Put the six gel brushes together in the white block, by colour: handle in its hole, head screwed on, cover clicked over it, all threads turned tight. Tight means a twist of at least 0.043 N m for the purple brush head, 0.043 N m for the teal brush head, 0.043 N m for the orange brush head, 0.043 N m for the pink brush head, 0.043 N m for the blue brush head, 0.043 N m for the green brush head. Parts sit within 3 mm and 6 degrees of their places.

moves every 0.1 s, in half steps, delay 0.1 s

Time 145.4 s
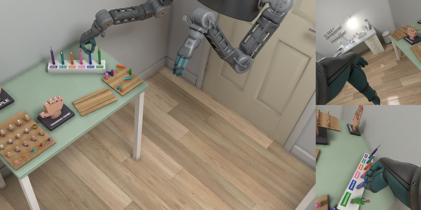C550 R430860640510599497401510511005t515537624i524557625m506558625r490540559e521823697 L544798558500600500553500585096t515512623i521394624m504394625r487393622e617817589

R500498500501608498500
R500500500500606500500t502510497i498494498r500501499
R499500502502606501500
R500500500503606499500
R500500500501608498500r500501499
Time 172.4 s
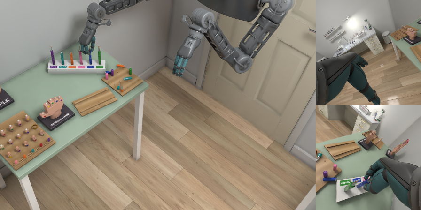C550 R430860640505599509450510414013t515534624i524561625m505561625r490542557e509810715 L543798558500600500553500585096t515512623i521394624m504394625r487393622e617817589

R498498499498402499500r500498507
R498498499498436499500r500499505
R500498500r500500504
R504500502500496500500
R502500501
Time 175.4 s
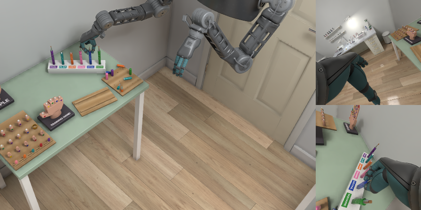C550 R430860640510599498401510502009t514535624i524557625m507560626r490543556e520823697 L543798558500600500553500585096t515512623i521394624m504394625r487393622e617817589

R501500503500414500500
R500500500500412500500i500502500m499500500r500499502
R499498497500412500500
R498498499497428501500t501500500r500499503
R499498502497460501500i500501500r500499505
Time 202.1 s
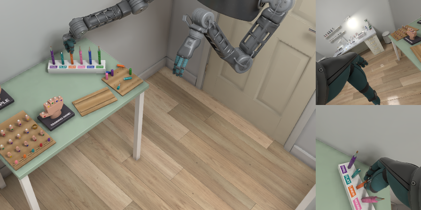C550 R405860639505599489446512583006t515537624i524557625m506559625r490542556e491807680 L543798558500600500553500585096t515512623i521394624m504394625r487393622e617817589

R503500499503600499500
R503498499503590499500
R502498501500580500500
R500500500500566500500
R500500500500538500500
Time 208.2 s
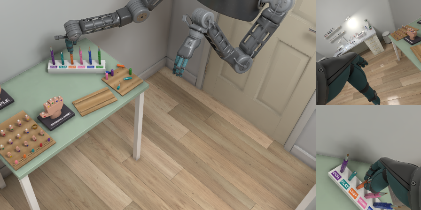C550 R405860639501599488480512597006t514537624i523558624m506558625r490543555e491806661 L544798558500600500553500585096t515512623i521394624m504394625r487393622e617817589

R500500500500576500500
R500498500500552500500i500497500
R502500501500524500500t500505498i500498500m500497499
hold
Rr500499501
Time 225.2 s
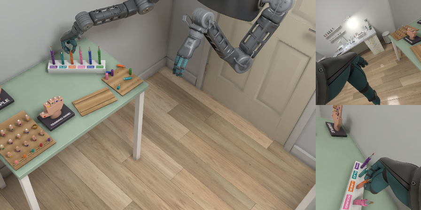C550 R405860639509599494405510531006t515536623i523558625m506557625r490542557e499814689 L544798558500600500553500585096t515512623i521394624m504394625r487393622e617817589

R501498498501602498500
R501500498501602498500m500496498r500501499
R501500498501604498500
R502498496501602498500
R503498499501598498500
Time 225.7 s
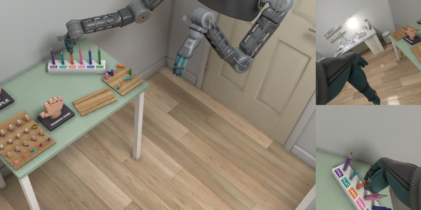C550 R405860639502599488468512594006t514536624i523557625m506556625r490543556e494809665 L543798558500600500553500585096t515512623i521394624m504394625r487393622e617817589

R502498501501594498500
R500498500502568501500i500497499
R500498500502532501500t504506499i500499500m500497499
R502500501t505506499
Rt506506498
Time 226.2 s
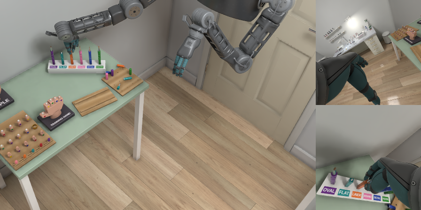C550 R405860639496599489523512597006t513536624i524557625m506557625r490543556e484793652 L544798558500600500553500585096t515512623i521394624m504394625r487393622e617817589

Rt505505498i499498499
R500500500500498500500t502502499i500499499m500499499
R500500500500494500500t499500500i500501500m500501500
R498500499500466500500t499498500i500502500m500503500
R498500499500430500500t499497500i500503500m500503500
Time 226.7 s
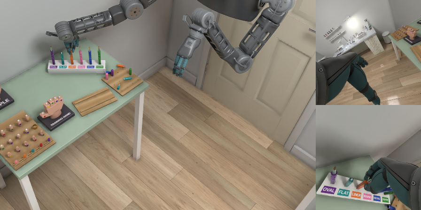C550 R405860639497599489520512597008t513535624i524559625m506558625r490543556e485794652 L543798558500600500553500585096t515512623i521394624m504394625r487393622e617817589

R502502501500406500500e550582570
R502502501500396500500m500502500r500500501
R500500500500392500500t501499500r500499505
R498498499500392500500
R500498500500392500500t502499501i500501501r500499505
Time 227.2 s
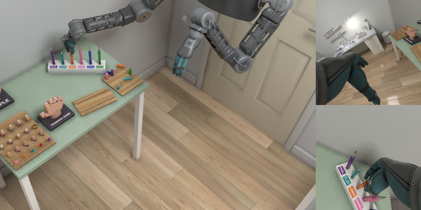C550 R405860639506599491438511578014t513532624i524561625m506561625r490542558e496811669 L543798558500600501553500585096t515512623i521394624m504394625r487393622e617817589

R500500500500390500500r500499505
R498500499500390500500m500501500r500499505e506496596
R498498499498392499500r500499504
R497498501498392499500
R497498501497392501500
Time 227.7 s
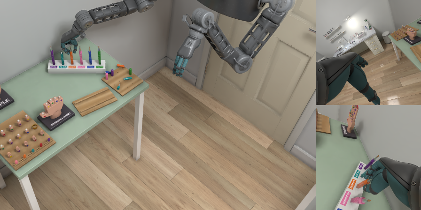C550 R405860638510599501401510492016t515531625i524562626m506562625r490541565e499813693 L543798558500600501553500585096t515512623i521394624m504394625r487393622e617817589

R497498501497416501500
R497496503497458501500
R497500501498488499500
hold
hold
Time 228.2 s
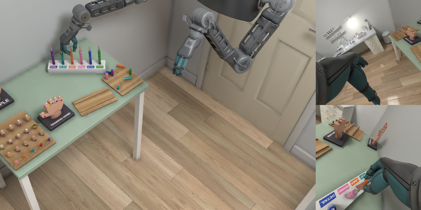C550 R405860638508600504416509446016t515531625i524562626m506562625r490541566e495807702 L544798558500600500553500585096t515512623i521394624m504394625r487393622e617817589

Rt500506500i500494500m500496501
hold
Rt500506500m500495500
Rt501505499i499496499m500498499
Rt502513495i498493497m499495497r500500498
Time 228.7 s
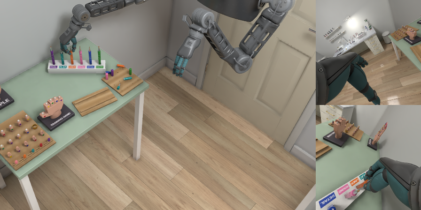C550 R405860639508600504416509447008t515535625i524558626m506559626r490541566e495807702 L543798558500600500553500585096t515512623i521394624m504394625r487393622e617817589

Rt502518493i498490496m499492496r500500497
R500500500500514500500t502515494i498492497m500494497
R498500499500536500500t502518493i498490496m500492496r500500497
R498500499500554500500t502519492i497489495m500491495r500500497
R500500500500562500500t503520492
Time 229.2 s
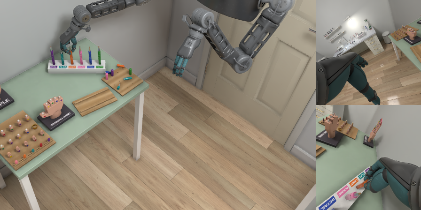C550 R405860638509600503408509461005t514538624i524556625m506558625r490541562e496808701 L543798558500600500553500585096t515512623i521394624m504394625r487393622e617817589

R500498500502562501500i498490496m499490495r500500497
R500498500502558501500t506520492
R500498500500552500500
R499498502500546500500t508519492m500489495r500501498
R499498502502542501500
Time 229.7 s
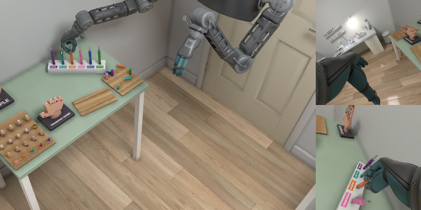C550 R405860638510600497401510511003t511539623i524555625m505559625r490541559e499813692 L544798558500600500553500585096t515512623i521394624m504394625r487393622e617817589

R498498499502538501500
R498498499500532500500t509519493m499488495r500501498
R500498500500530500500
R500498500500522500500
R500498500500512500500t510519492m500488494r500501500
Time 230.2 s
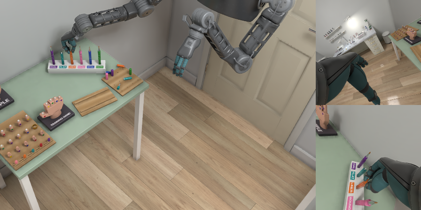C550 R405860638508600495409509541003t511539623i524554624m505559625r490542556e499814684 L544798558500600500553500585096t515512623i521394624m504394625r487393622e617817589

hold
Rt511518493
hold
R500498500500498500500t506509497i498496498m500494497
R500500500499494497500t499500500i499500500m499500500
R499500502499470497500t500498500i500502500m500502500
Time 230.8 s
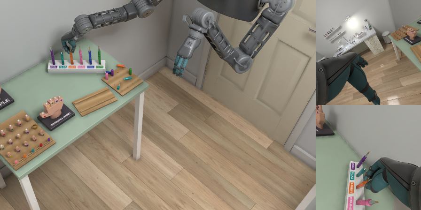C550 R405860638508600495410509543003t511539623i525555625m506559625r490543556e499815683 L544798558500600500553500585096t515512623i521394624m504394625r487393622e617817589

R499500502501430498500t500496500i500504500m500504500
R501500503500400500500e495482581
R500500500500390500500
R498498499497412501500m500499500
R498498499497454501500t501499500i500502500m500498500r500499501
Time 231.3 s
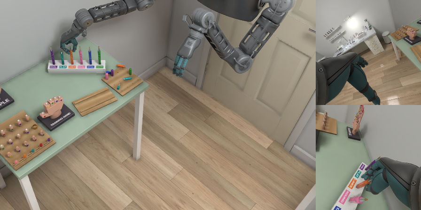C550 R405860639510599502402510482011t510535623i524559625m506564625r490543556e498811696 L544798558500600501553500585096t515512623i521394624m504394625r487393622e617817589

Rt503498501r500498505
Ri500502501r500497507
Rt503498501i500502501r500498507
Rm501500500r500499505
Ri499501500r500500503
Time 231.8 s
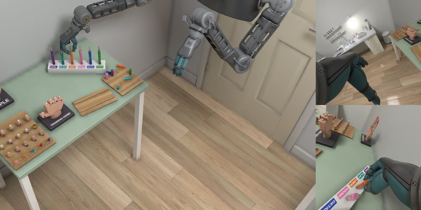C550 R405860639509600503408509463014t513533624i524561625m506562625r490540563e497809700 L543798558500600500553500585096t515512623i521394624m504394625r487393622e617817589

R502502501t501499500
Rr500500501
hold
hold
Rt500505500i500495500m500495500
hold
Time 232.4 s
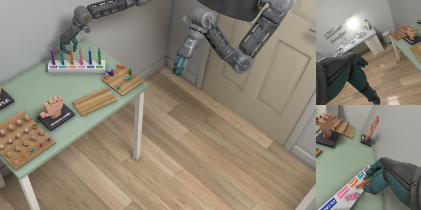C550 R405860639509600503408509463016t515531624i523562625m507562625r490540566e497809700 L543798558500600500553500585096t515512623i521394624m504394625r487393622e617817589

Ri500495500m500495500
Rt500503499i500498499m500499499
Rt501511496i499494498m499496498r500501498
Rt502520492i498491496m499492495r500500497
R500500500500504500500t503521492i498489496m499491496
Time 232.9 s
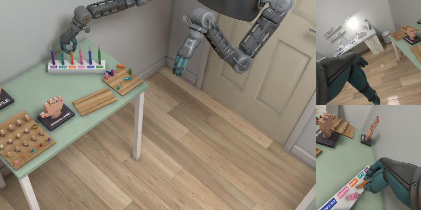C550 R405860639509600503408510463007t515535624i524559625m507557625r490540565e497809700 L543798558500600500553500585096t515512623i521394624m504394625r487393622e617817589

R500500500500524500500i498488495m500491496r500500497
R499500497500546500500r500500497
R499500497500560500500
R501500498500562500500t503517493i497489496m499494497r500500497
R500500500500558500500t504519492i497489496m499492496
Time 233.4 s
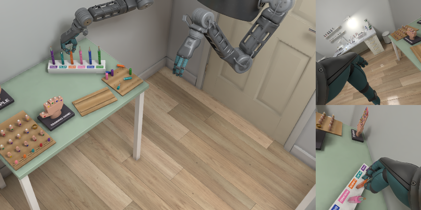C550 R405860639510600500401510489004t514537623i524558625m507556624r490540561e498812695 L543798558500600500553500585096t515512623i521394624m504394625r487393622e617817589

R500500500502554501500r500501497
R500500500502550501500t507516494i498491497m500492497
R500500500500546500500t508514495i498493497m500493497r500501498
R500500500500540500500t509516494i498492497m499491496r500501499
R500500500500536500500t509518493i497491496m499490495r500501499
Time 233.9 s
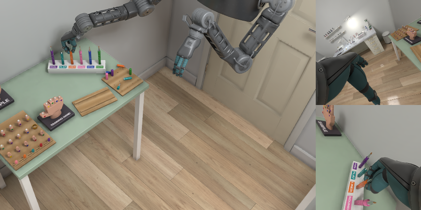C550 R405860639508600495407509536004t511538623i524556625m507557625r490541557e499815685 L543798558500600500553500585096t515512623i521394624m504394625r487393622e617817589

R500498500500532500500t510520493m499489495r500501499
R500498500500528500500t511519493i497490496m500491496
Rt512519493
R500498500501506498500
hold
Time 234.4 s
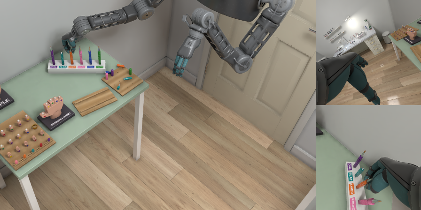C550 R405860638507600493419510558002t510539623i524557625m506555624r490543556e499814678 L543798558500600500553500585096t515512623i521394624m504394625r487393622e617817589

hold
Rt513519492i497487495r500501500
hold
R498498499
hold
R498496499t514519492
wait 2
R498498499500502500500t511514495i498489496m499496498
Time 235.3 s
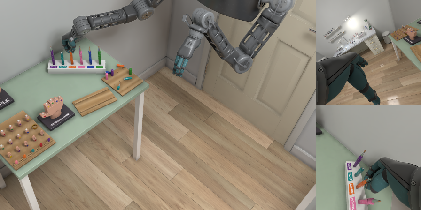C550 R405860639508599493419510558002t512539623i524558626m506553623r490544556e499814678 L544798558500600500553500585096t515512623i521394624m504394625r487393622e617817589

R498496499t503505499i499496499m500499500
R498496499t499499500i500501500m500502501
R498494499t500497500i499503500m501505501
R498484499500500500500t500495500i499505500m500506500
R500474500t503494500i500505499m500508500r500498504
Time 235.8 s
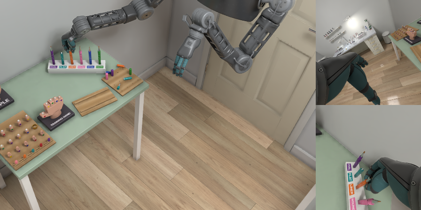C550 R405859638507600493420510559007t511536623i524561626m506556624r490544556e498814678 L543798558500600500553500585096t515512623i521394624m504394625r487393622e617817589

R500460500t503495501i500503500m500506501r500497506e492494509
R500452500i500501500r500498507e490492509
R500454500i500499500r500499506
R500462500500500500500t501499500
R500480500r500499503
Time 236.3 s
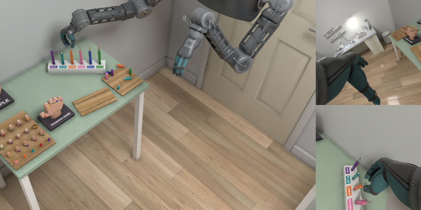C550 R405848638507600493419510559018t514530624i523564625m506563625r490541564e496813679 L543798558500600500553500585096t515512623i521394624m504394625r487393622e617817589

R500492500
Rr500500501
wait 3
R502502501
hold
hold
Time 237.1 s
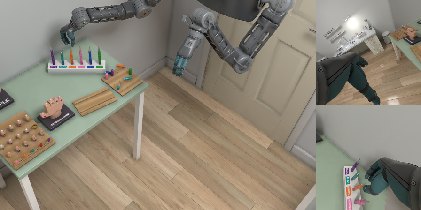C550 R405847638507600493419510558019t515530624i524564625m506563625r490540566e496812679 L543798558500600500553500585096t515512623i521394624m504394625r487393622e617817589

hold
hold
Re486486522
Re472474544
Re466464553
Re466462548
